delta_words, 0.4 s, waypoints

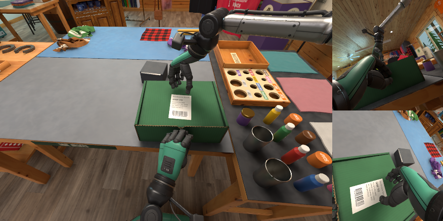R 47 322 391, 6 97 -24, -62 22 75, 54, tips 15 12 124, 21 81 126, 4 81 125, -13 82 122, -28 84 109. L 67 404 223, 47 45 76, -3 87 -50, 7, tips 15 -36 125, 21 -58 125, 4 -58 125, -13 -59 122, -27 -61 109. Base. Head 6 40. Camera 468, -1 75 66, 100 1 0

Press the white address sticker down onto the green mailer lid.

R right 0 tipaway 0t500500500i500500500m500500500r500500500l500501500 L right 1 away 16 tipaway 0 open 1t500501501i500500500m500500500r500499500l500500500 B500500500
